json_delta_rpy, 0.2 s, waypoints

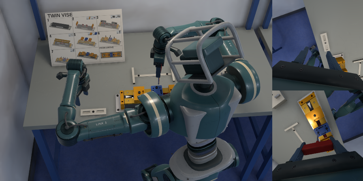R 350 20 217, 0 0 -100, -82 57 0, 80. L 363 414 176, 0 0 -100, 66 -75 1, 61. Base. Camera -687 597 1409, 60 -26 -75, -41 -91 -1

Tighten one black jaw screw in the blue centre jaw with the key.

{"right": {"position": {"x": 4.1, "y": 7.0, "z": -7.8}, "rotation": {"roll": 0.0, "pitch": 0.0, "yaw": 19.1}, "grip": 0.63}, "left": {"position": {"x": -0.1, "y": 0.0, "z": 0.0}}, "base": {"forward": 0.1, "left": 0.0, "turn_left": 0.0}}
